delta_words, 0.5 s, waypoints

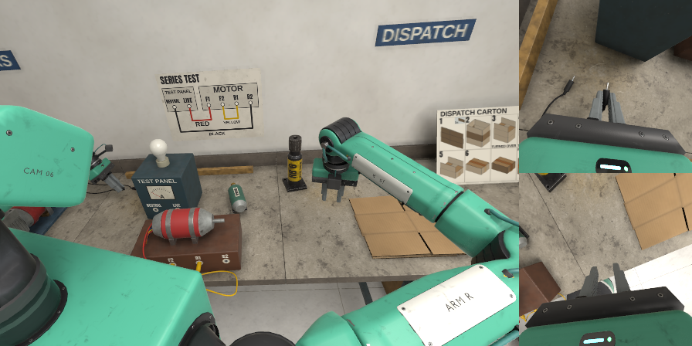R 172 501 582, 4 99 16, 97 0 -25, 28. L -609 644 864, 49 87 -6, 6 -11 -99, 11. Base. Camera 720, -4 57 82, 100 6 0

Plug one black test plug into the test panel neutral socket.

R right 0 L right 16 up 20 near 86 tipnear 12 ccw 30 tipright 10 close 11 B500500500
